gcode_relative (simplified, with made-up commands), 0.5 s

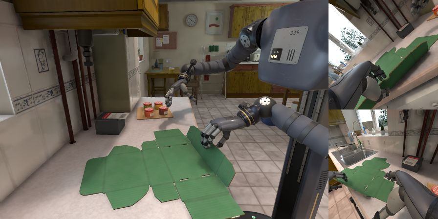R 392 -266 1048, -10 69 -72, 99 16 1, 96, tips 15 -22 117, 21 112 121, 4 112 122, -12 113 118, -28 104 103. L 382 17 968, 40 0 -92, -90 21 -39, 28, tips 15 -26 124, 21 -68 125, 4 -69 125, -12 -69 122, -28 -71 109. Base. Camera 680 547 1305, -22 -92 -32, -97 24 -1

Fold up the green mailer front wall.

T1 G91 G1 X36.6 Y-16.6 Z2.5 A4.6 B18.5 C-2.4 S84.9
T1 M100 (thumb) -0.1 12.7 5.9
T1 M100 (index) -0.1 -18.4 1.6
T1 M100 (middle) 0.1 -18.8 0.6
T1 M100 (ring) 0.1 -18.1 0.7
T1 M100 (little) 0.0 -18.8 4.8
T2 G91 G1 X10.7 Y0.2 Z-30.2 A0.0 B0.0 C0.0 S18.3
T2 M100 (thumb) -0.1 -3.8 0.0
T2 M100 (index) 0.0 7.0 -0.3
T2 M100 (middle) 0.0 6.9 0.2
T2 M100 (ring) 0.0 8.0 0.0
T2 M100 (little) -0.2 8.5 0.1
